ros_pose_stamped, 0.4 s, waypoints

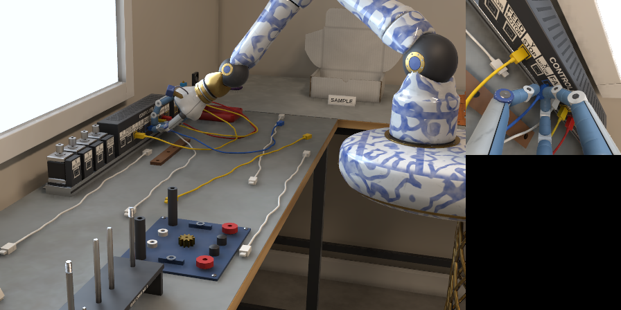R 719 -101 57, 80 3 -60, 28 -90 34, 9, tips 0 -16 146, 6 4 143, -10 10 146. Base. Camera 70 1492 527, 26 -92 -31, -96 -27 2
pose: {position: {x: 0.7190, y: -0.1005, z: 0.0572}, orientation: {x: 0.869, y: 0.208, z: 0.440, w: 0.090}}
gripper: {position: 0.0087}
thumb: {thumb_x: 0.0000, thumb_y: -0.0156, thumb_z: 0.1464}
index: {index_x: 0.0058, index_y: 0.0038, index_z: 0.1433}
middle: {middle_x: -0.0103, middle_y: 0.0102, middle_z: 0.1457}
base: {forward: 0.0000, left: 0.0000, turn_left: 0.000}

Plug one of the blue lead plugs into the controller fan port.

pose: {position: {x: 0.7221, y: -0.1014, z: 0.0562}, orientation: {x: 0.869, y: 0.208, z: 0.441, w: 0.090}}
gripper: {position: 0.0006}
thumb: {thumb_x: 0.0000, thumb_y: -0.0096, thumb_z: 0.1434}
index: {index_x: 0.0057, index_y: 0.0033, index_z: 0.1429}
middle: {middle_x: -0.0055, middle_y: 0.0019, middle_z: 0.1427}
base: {forward: 0.0001, left: 0.0000, turn_left: 0.000}
